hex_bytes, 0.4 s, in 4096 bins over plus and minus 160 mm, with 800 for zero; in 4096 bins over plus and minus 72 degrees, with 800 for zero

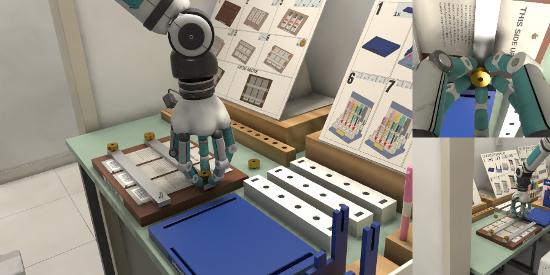R -32 343 647, 0 100 1, 95 0 -31, 29, tips 0 -22 147, 21 -7 147, 13 18 147, -13 18 147, -21 -7 147. Base. Camera 392, -3 39 92, 100 9 0

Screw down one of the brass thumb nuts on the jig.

7F88068018117F92D7D1E800800800800800800800800800800800800800800800800800800
